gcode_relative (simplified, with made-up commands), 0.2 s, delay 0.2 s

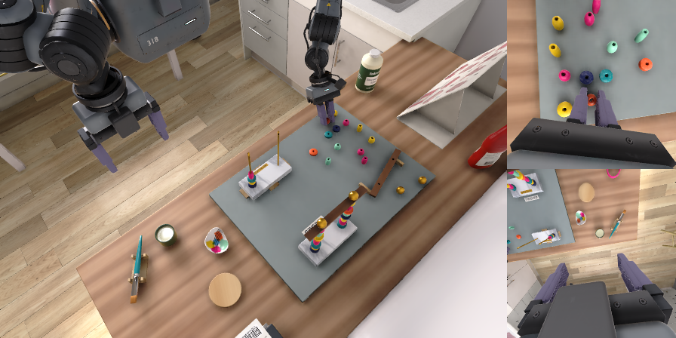R 530 -313 432, 0 0 -100, 0 -100 0, 94. L 509 264 36, 48 -14 -87, -27 -96 0, 19. Base. Camera 949 -357 894, -44 31 -84, 64 77 -6

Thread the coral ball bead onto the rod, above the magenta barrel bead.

T2 G91 G1 X1.5 Y-12.1 Z27.7 A-0.1 B-0.1 C-0.5 S16.6
